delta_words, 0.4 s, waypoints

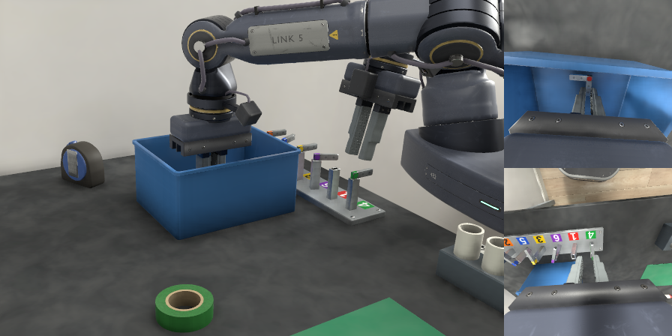R 173 272 814, -21 97 -14, 54 0 -84, 19. L -50 341 791, 0 100 0, -84 0 -54, 9. Camera 1222, 1 35 94, 100 -4 0

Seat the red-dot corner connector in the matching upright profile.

R left 47 up 7 away 65 tipnear 3 ccw 1 tipright 4 L right 25 up 65 away 3 tipaway 16 ccw 12 tipleft 2 close 9
